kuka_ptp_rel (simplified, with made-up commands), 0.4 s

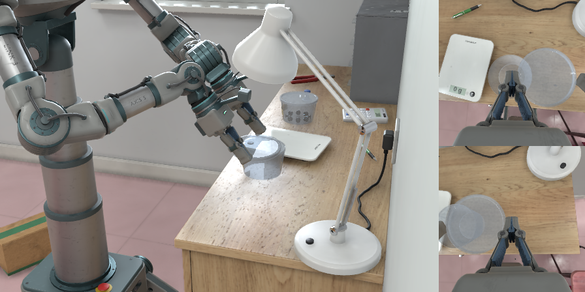R joints 30 21 -51 100 9 -78 54, 535 -83 330, 59 5 -81, -1 -100 -6, 0. L joints 36 17 -59 98 5 -88 58, 532 59 342, 58 9 -81, 3 -100 -10, 0. Torso joints 476. Camera 833 -1141 848, -29 86 -41, 95 31 -2

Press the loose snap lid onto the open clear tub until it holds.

R: PTP_REL {A1 0.70, A2 -7.56, A3 -2.23, A4 -5.53, A5 -3.82, A6 0.83, A7 2.80}
L: PTP_REL {A1 -1.70, A2 7.80, A3 2.09, A4 4.54, A5 2.44, A6 1.65, A7 -2.55}
